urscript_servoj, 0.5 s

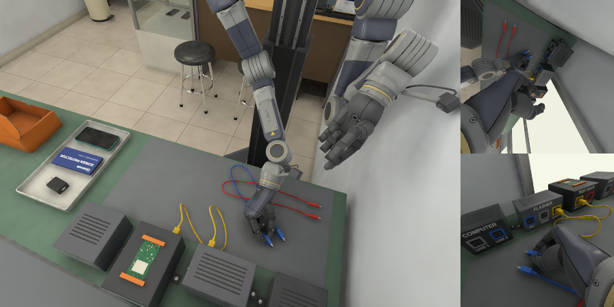R joints -84 32 69 54 -92 -32 133, 524 115 16, 52 49 -70, 71 -70 4, 0, tips 14 36 124, 16 56 126, 6 44 65, -10 41 57, -22 41 52. L joints 15 18 -3 131 31 -105 161, 469 182 337, 89 -45 -7, 7 -3 100, 8, tips 15 -30 124, 16 -64 125, 6 -44 74, -10 -41 66, -21 -40 59. Torso joints 653. Base. Camera 802 85 706, -59 -18 -78, -33 94 3
servoj([-1.4744, 0.5614, 1.1959, 0.9410, -1.6070, -0.5651, 2.3183]) # right
rq_move(255) # right
set_thumb([0.014, 0.036, 0.124]) # right
set_index([0.016, 0.056, 0.126]) # right
set_middle([0.006, 0.044, 0.065]) # right
set_ring([-0.010, 0.041, 0.057]) # right
set_little([-0.022, 0.041, 0.052]) # right
servoj([0.2693, 0.3095, -0.0472, 2.2911, 0.5348, -1.8336, 2.8052]) # left
rq_move(233) # left
set_thumb([0.015, -0.030, 0.124]) # left
set_index([0.016, -0.064, 0.125]) # left
set_middle([0.006, -0.044, 0.074]) # left
set_ring([-0.010, -0.041, 0.066]) # left
set_little([-0.021, -0.040, 0.059]) # left
set_torso([0.653])
set_base([0.000, 0.000, 0.0000])

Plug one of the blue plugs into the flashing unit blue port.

servoj([-1.5462, 0.6430, 1.3548, 1.0971, -1.3760, -0.5646, 2.0641]) # right
set_thumb([0.017, 0.056, 0.117]) # right
set_index([0.020, 0.035, 0.117]) # right
set_middle([0.006, 0.045, 0.063]) # right
set_ring([-0.010, 0.043, 0.056]) # right
set_little([-0.021, 0.041, 0.051]) # right
servoj([0.2691, 0.3081, -0.0475, 2.2901, 0.5342, -1.8317, 2.8042]) # left
set_index([0.015, -0.063, 0.125]) # left
set_ring([-0.010, -0.041, 0.067]) # left
